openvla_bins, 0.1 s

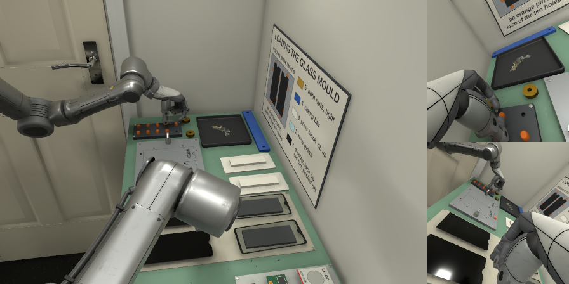R -23 162 663, -3 73 68, 2 -68 73, 0, tips 22 47 87, 19 51 134, 7 47 80, -11 44 72. L -132 -72 1120, 5 83 55, -84 34 -43, 5, tips 17 -35 122, 19 -67 124, 7 -47 80, -11 -44 71. Base. Camera 611, 2 -81 -58

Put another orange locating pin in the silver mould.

128 128 128 128 128 128 0 128 128 128 128 128 128 128 128 128 128 128 128 128 130 130 128 128 128 14 128 128 128 128 128 128 128 128 128 128 128 128 128 128 128
